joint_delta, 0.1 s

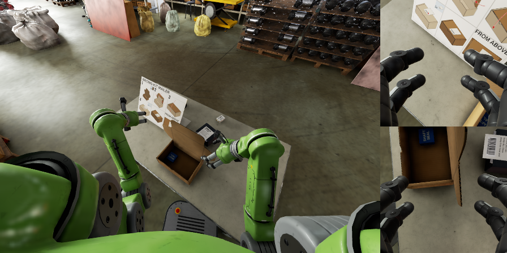R joints -9 -50 73 111 86 -148 115, 353 -51 274, 24 45 -86, 86 -51 -2, 79, tips 18 -48 147, 18 47 147, -18 48 147, -18 -48 147. L joints 26 -10 30 128 57 -130 130, 484 345 301, 69 15 -71, 21 -98 0, 45, tips 18 31 146, 18 -31 147, -18 -31 147, -18 31 147. Torso joints 764. Base. Camera 102 11 802, 58 8 -81, 14 -99 0

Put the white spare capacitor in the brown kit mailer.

R570574505416511510447502t500499500i500501500m500501500r500499500 L499501501500501498502500t500500500i500500499m500500499r500500499 B500500500
